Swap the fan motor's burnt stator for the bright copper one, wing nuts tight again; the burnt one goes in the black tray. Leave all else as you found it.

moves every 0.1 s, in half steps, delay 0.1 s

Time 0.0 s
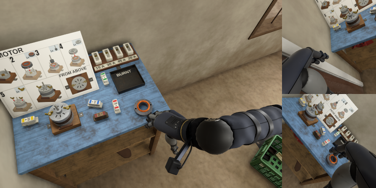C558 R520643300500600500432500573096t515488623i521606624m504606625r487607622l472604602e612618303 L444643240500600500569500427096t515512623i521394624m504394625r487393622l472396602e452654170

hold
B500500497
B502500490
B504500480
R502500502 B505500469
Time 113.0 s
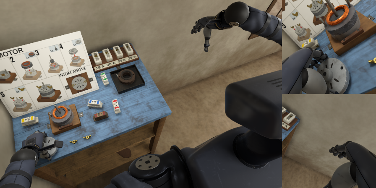C558 R569643411500600500468500595096t515488623i521606624m504606625r487607622l472604602e654618375 L407702309500600500544500410082t515501626i521404625m504404625r487408622l472407608e441610226

L506398516
L512400530
L516408548
L518418562
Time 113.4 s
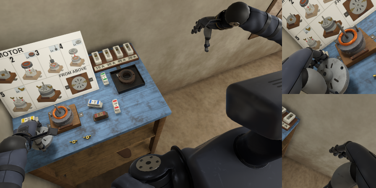C558 R569643411500600500468500595096t515488623i521606624m504606625r487607622l472604602e654618375 L408681314500600500544500410082t515501626i521404625m504404625r487408622l472407608e445605222

L522432576
L526444586
L528466590
L528484586502498500500
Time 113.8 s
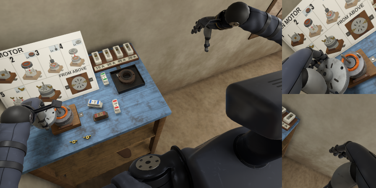C558 R569643411500600500468500595096t515488623i521606624m504606625r487607622l472604602e654618375 L413668330500600500544500410082t515501626i521404625m504404625r487408622l472407608e440610229

L522496568
L514500546
L508500522500500500500
hold
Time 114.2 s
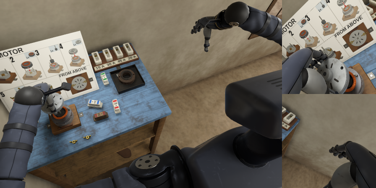C558 R569643411500600500468500595096t515488623i521606624m504606625r487607622l472604602e654618375 L417667343501600500545500411082t515501626i521404625m504404625r487408622l472407608e433623240

hold
hold
L504508500500498502500
L506516498
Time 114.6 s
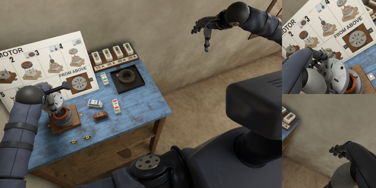C558 R569643411500600500468500595096t515488623i521606624m504606625r487607622l472604602e654618375 L417667344500600500546500411082t515501626i521404625m504404625r487408622l472407608e432624241

L504522498
L502522498t501479501i498517501m501508500
L502528498
L500534498498498500500
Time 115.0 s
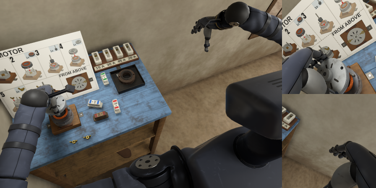C558 R569643411500600500468500595096t515488623i521606624m504606625r487607622l472604602e654618375 L418672343500600500546500411082t515501625i521404625m504404626r487408622l472407608e432624241

L500534500
L500528502500500500500
L500516500
hold
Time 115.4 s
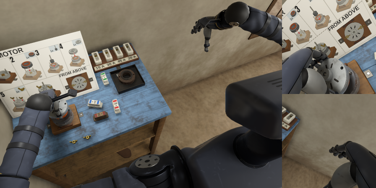C558 R569643411500600500468500595096t515488623i521606624m504606625r487607622l472604602e654618375 L418679343500600499547499412082t515501625i520404625m504404626r487408622l472407608e432625242

hold
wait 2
L500502500
L500504500498500502500
L500508500
